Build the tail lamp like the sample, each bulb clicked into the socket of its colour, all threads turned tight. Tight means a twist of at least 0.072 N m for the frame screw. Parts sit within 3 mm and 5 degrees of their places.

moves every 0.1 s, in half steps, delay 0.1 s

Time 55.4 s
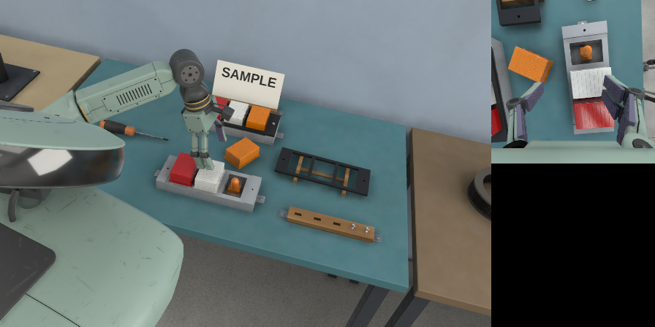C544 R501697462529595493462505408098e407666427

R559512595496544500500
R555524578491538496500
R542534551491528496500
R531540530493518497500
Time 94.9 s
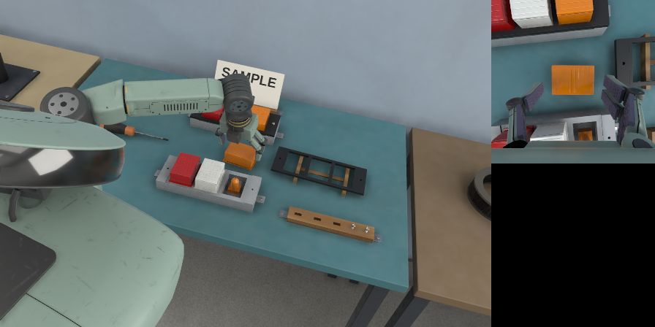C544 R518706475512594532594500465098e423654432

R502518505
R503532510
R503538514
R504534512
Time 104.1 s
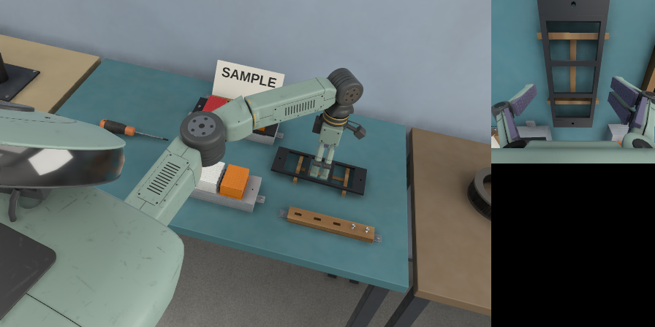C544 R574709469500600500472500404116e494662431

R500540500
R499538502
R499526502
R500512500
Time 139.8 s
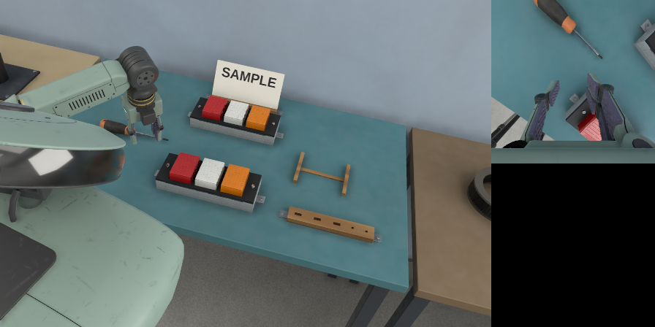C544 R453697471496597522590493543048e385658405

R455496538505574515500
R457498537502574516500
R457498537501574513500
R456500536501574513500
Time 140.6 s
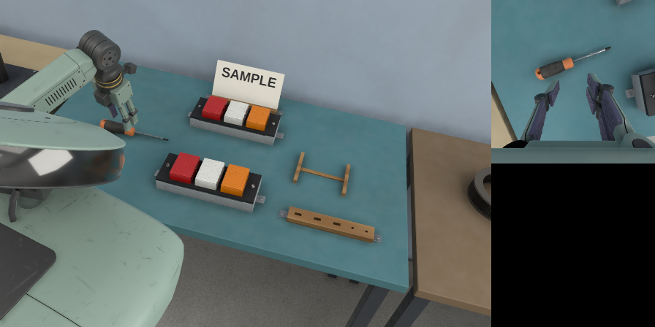C544 R435696486506597523582508443048e381666402

R460504536496574500500
R461506534494576498500
R461508532496574494500
R461512532496574490500e526500532
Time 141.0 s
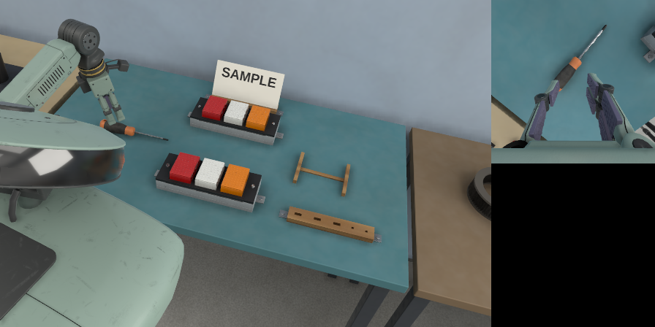C544 R427697494518598513542505409048e384670406

R466512532496572488500e534490539
R468514531497568486500e542490547
R478520523497554486500e538494534
R488526515498536488500e527494524
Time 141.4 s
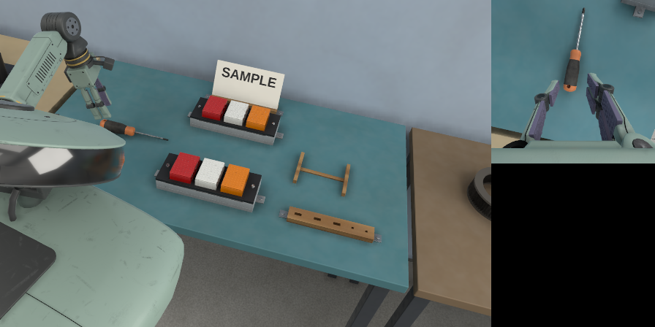C544 R420700500530595498495500400048e391669414

R497524507500520494500
R504520501
hold
hold
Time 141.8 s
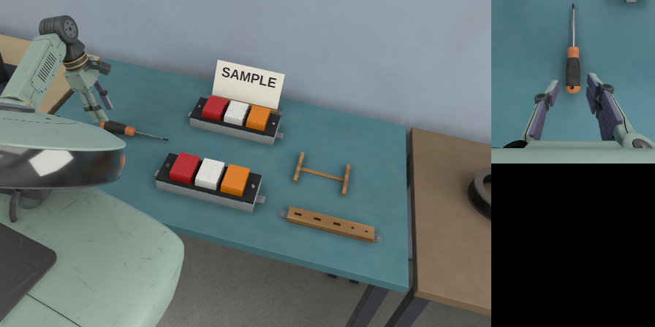C544 R419704501534594494482500402048e394669418

R500500500
hold
R500502500
R503512499
R507522498
R513536499
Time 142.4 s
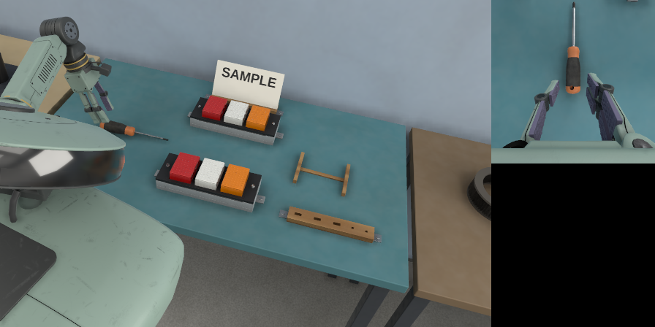C544 R420705501534594494483500402048e393670417

R518546498
R515542500
R512530498500502500500
R504516500
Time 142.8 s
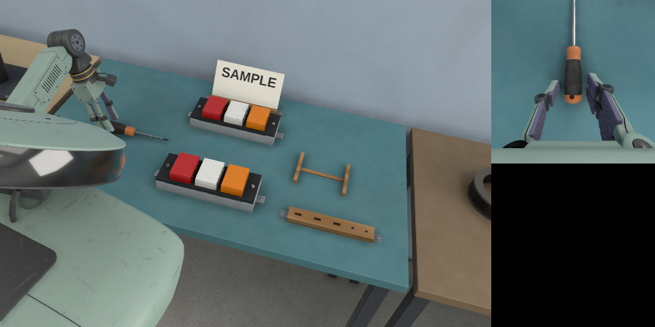C544 R423713501534594494483500402048e392675417

R503506499
hold
hold
R500500500500500500460
R500500500500500500460
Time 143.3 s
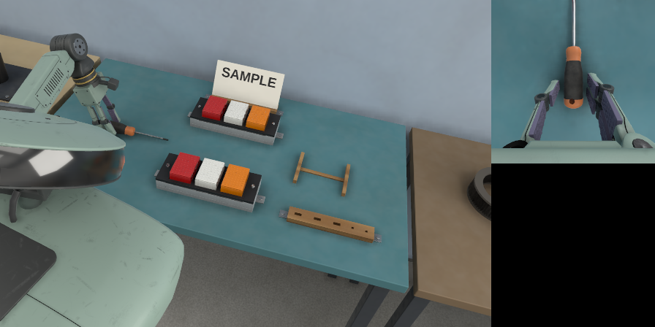C544 R423715501534594494482500402048e392676417

R500500500500500500460
R500500500500500500460
R500500500500500500463
hold
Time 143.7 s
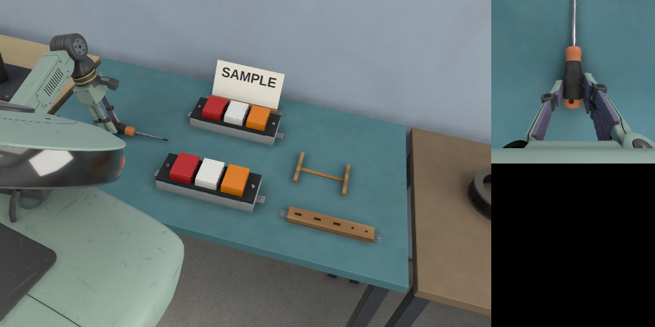C544 R423715501533594494482500402033e392676417

hold
hold
hold
hold
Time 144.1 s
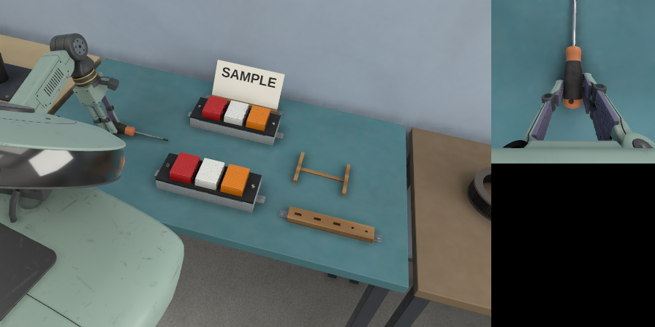C544 R423715501533594494482500402032e392676417

R500496500
R500486500
R501466498498498499500
R501444492
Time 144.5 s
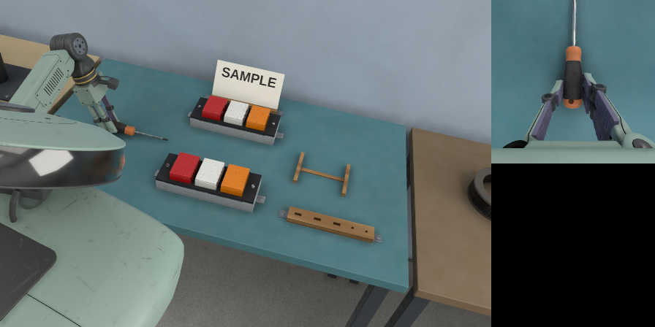C544 R423714501533594494482500402032e392675417

R506422474495492502500
R514406448491482507500e481428467
R521404420485472511500e471418448
R525410398481464514500
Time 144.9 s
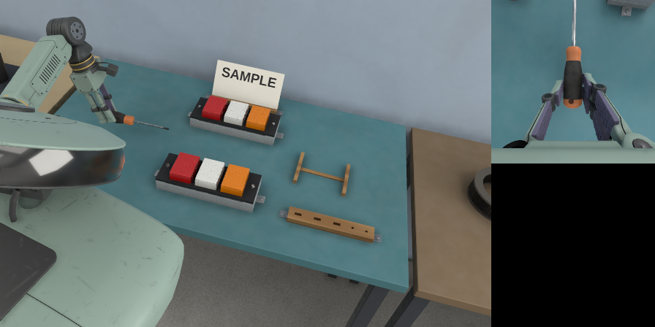C544 R425700496532595493488496401032e391666414

R531428385479460515500
R534438378476456516500
R536448372477454519500
R539456369477452519500
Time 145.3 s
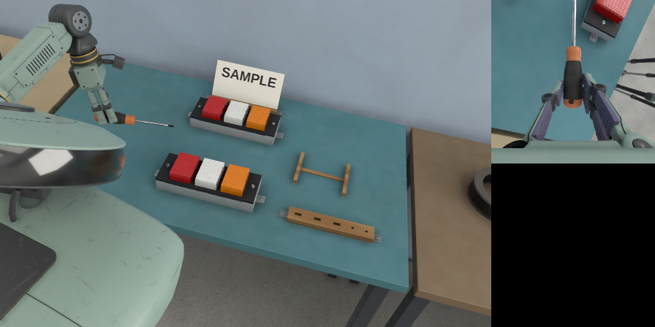C544 R431684473523597488517484403032e384652400

R542466368479450522500e482466441
R542472368478448523500e483490457
R543480364479446526500e484496464
R545486365481444527500e489498474
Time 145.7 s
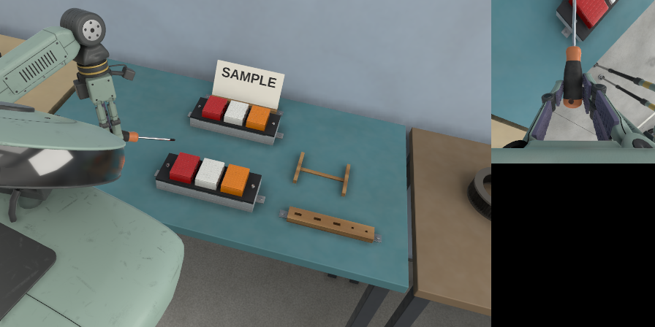C544 R439677446513597482552478418032e380644388

R550492369484442530500e493498484
R555504373485440533500e499502502
R555518393487444532500e507504520
R553530422489450528500e514506536
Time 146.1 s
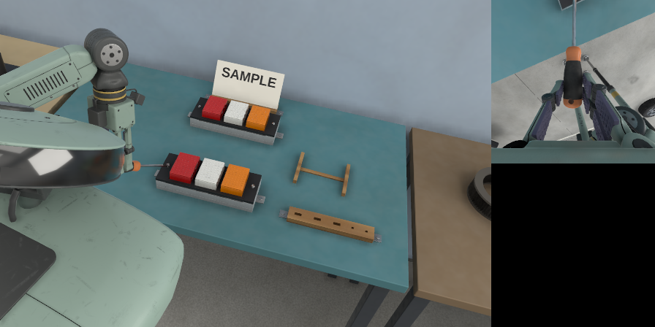C544 R449675419500597474584486448032e379643384

R546540465491462522500e521502545
R538548508494474515500e524502548
R526544532498488506500e519506540
R515532534e511508526
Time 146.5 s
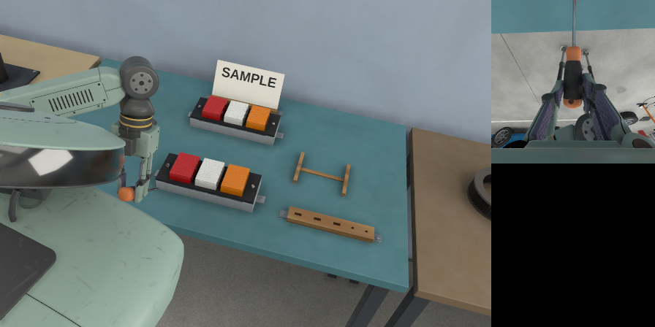C544 R458683410492594467597500474032e383643392

R510512530505500498500
R507488531514500497500
R509470538522500494500
R511462548529498492500e501500503
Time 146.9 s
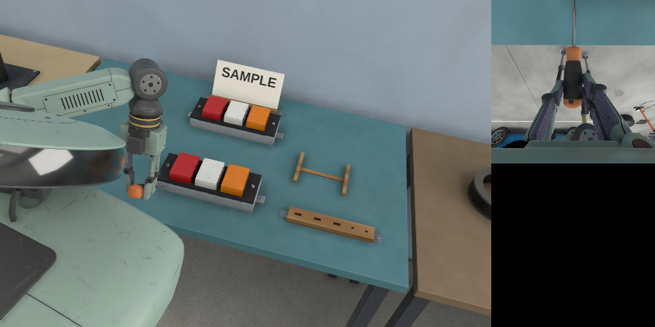C544 R460686417493595470597500476032e385643396

R514460557533498492500e502502505
R514466562535500492500e505498504
R515472564537500493500e503496499
R516480562538500491500
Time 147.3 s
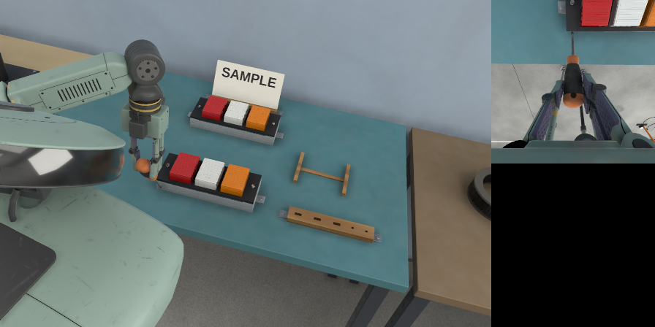C544 R463679428498599489597500476032e386643397

R513486553532500491500
R509490536522500494500
R503492514515500495500
R498492493
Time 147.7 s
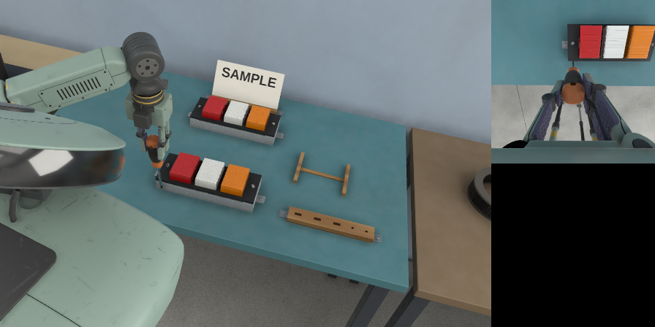C544 R466675438502600509597500476031e386643397

R497492486
hold
hold
hold
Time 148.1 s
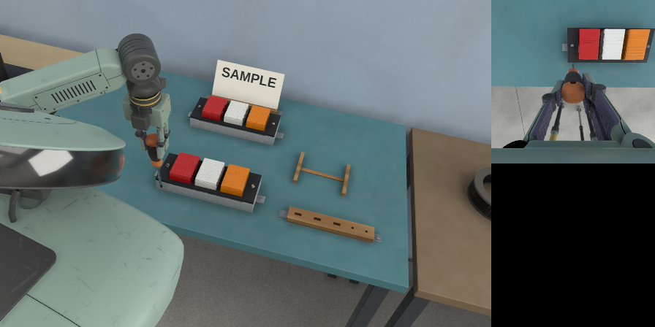C544 R465674437504599513597500476031e385643395

hold
R501486498
R500470500500498500500
R502444501498488499500e517488517
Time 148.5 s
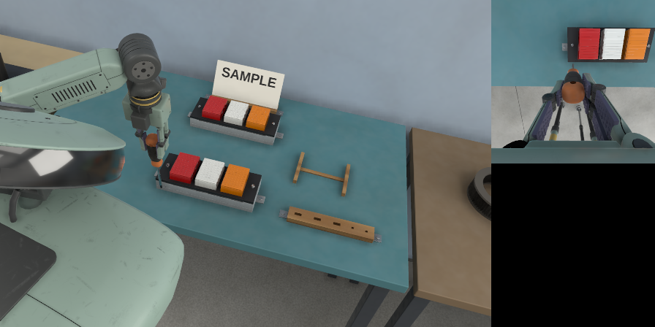C544 R465673437504599513597499476031e385643395

R505430504496474499500e526494536
R519438506494458498500e538494550
R539456509493448497500e547486549
R572476509493444495500e563474553
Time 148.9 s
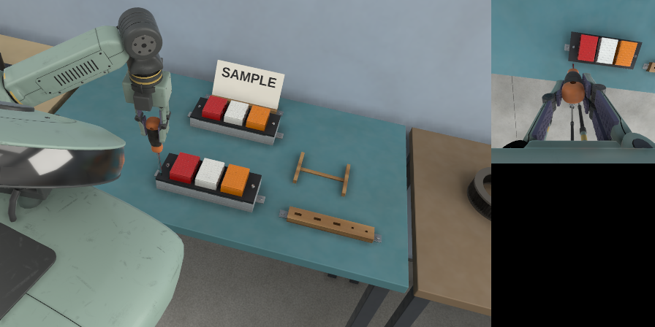C544 R467661437503599511600498493031e390641401

R600490509495444496500e576462552
R619500509494444498500e589454546
R632500509495442496500e604460552
R634500510495442496500e614480560
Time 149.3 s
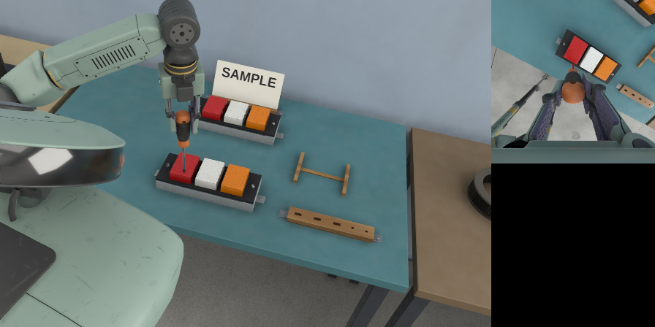C544 R485658439501600507595496532031e405634411

R633500512495444496500e618492560
R629500512494442498500e621500552
R622500512496442499500e616500539
R597508511498442499500e589494520
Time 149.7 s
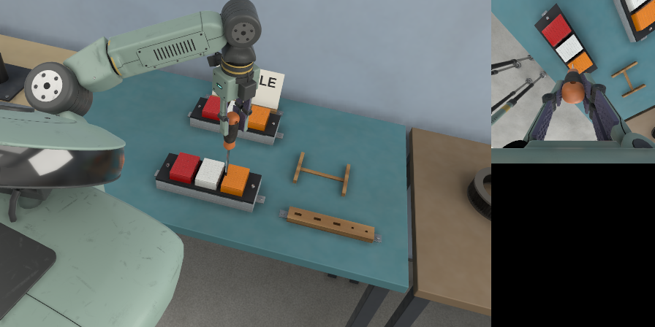C544 R512658441501600503574498567031e430630422

R569516510496444499500
R535524510496452499500
R514528508498462499500e507512509
R502520505501480498500
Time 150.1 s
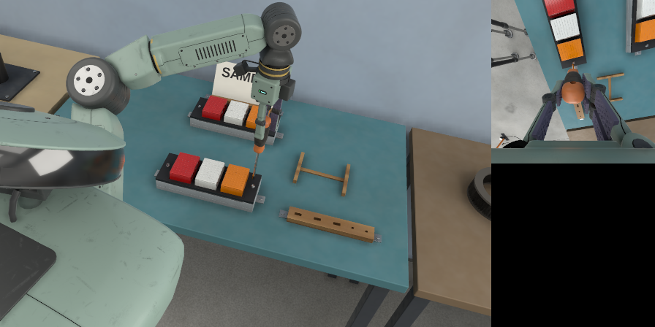C544 R527661443500600500543500590031e444629425

hold
hold
hold
R498506499
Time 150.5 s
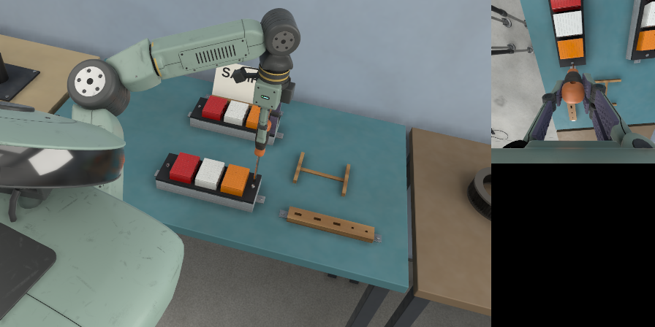C544 R528663444501600500535500594031e443631426

R497510497
R497512497
R498508499
R500510500
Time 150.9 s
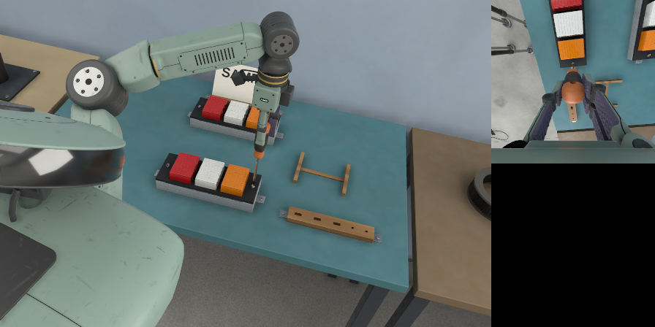C544 R527665443501600500535500594031e443631426

R500512500497506501500
R498508499499546502500
R497506497500590500500
R497506497500614500500
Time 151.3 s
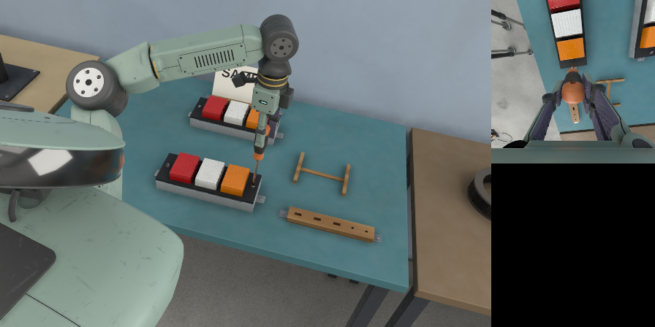C544 R527666443500600500545500589031e442633427

R497506497499618502500e510548528
R496506499499620502500
R494506500500620500500e505528515
R494506500500622500500e497516507
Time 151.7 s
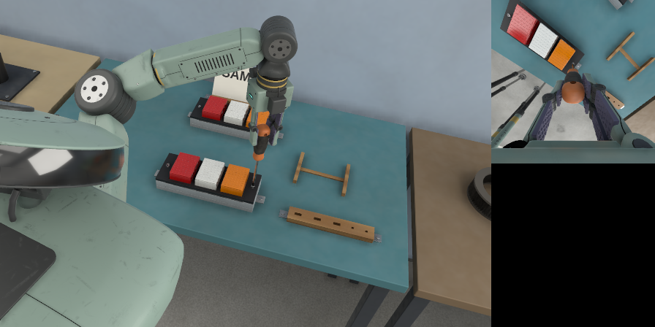C544 R527666442500600500596500529031e444641432

R494506500500622500500e492500499
R495506502501622503500
R496506505500620500500e494502500
R496506505500618500500e494502500
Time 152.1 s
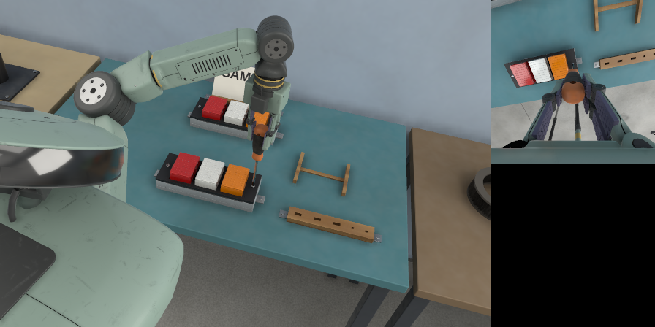C544 R525666442500600501585500447031e443643433

R496506505500618500500e493496497
R498506506502622501500e497504501
R500506506502622501500e497502501
R502506507502622501500e500508504
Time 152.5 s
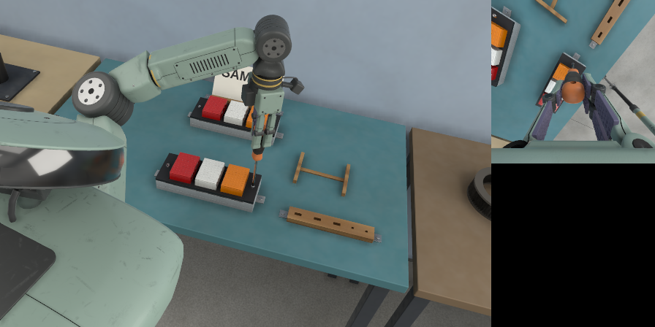C544 R525666443501600501519501402031e442643433

R502506507500620500500e499504502
R503506508500622500500e498500499
R504506506500620500500e500502500
R505506504500620500500e502502501
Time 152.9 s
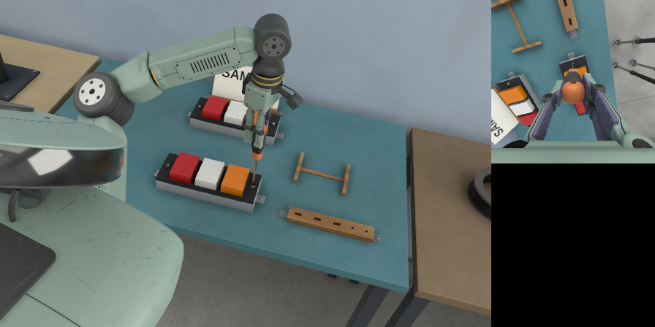C544 R525666444501600500439501421031e443643433

R506506502500620500500e503506503
R506506502500620500500e502502501
R506506500500620500500e503506503
R506506500500622500500e504502501
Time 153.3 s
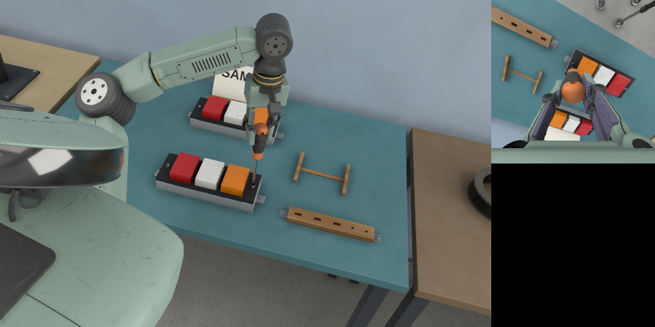C544 R526666445501600500400501492031e444643433

R507506498500620500500e506504502
R507506498500620500500
R506504496500614500500e510518508
R503496497498572499500e503496499
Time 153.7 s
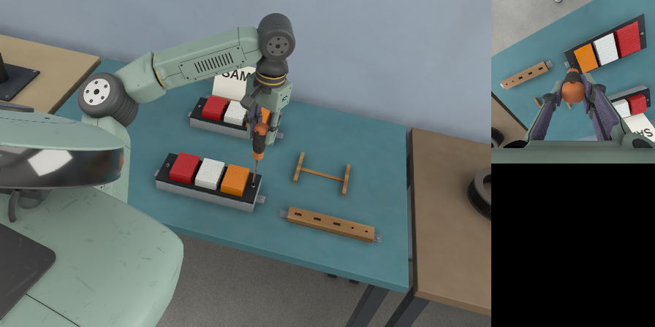C544 R527666445501600500428500570031e445644434

R501488498498524499500
R498488499498458499500e489470485
R497494503500408500500
R494498504500380500500e483468483
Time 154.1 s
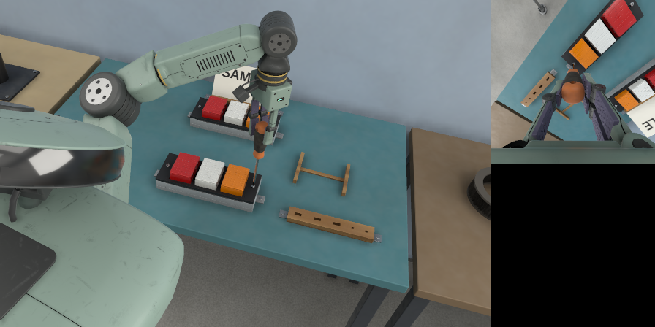C544 R527665444501600499444501583031e445642433

R495498502501374498500
R495498502498376499500
R496498500498378499500e490484487
R494500498500378500500e493498495
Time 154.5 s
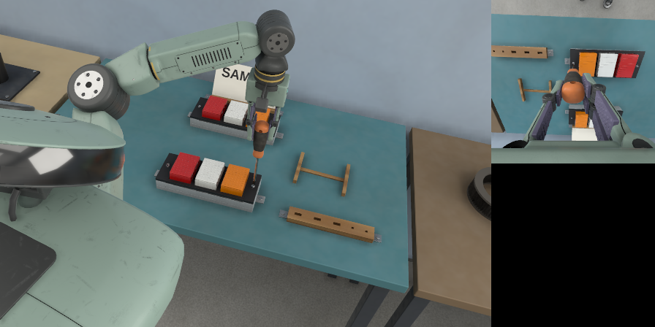C544 R526665445501600500401501511031e442635428

R494502498500378500500e493498497
R495498496500376500500e496498499
R498498495498376499500e498498499
R498500495498376499500e498500499
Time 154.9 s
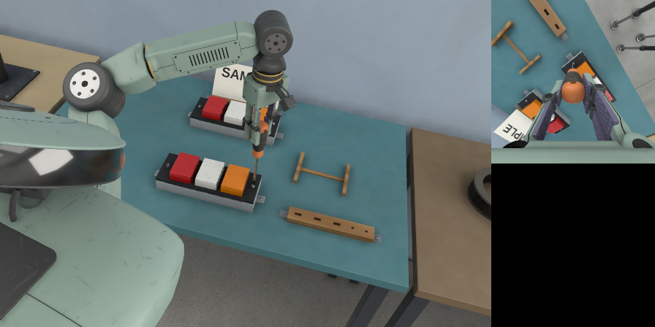C544 R525665444501600501428502431031e440634428

R498500495498374499500e500500500
R500500494500374500500e501498498
R502500494500374500500e504500501
R502500494500376500500e504496500
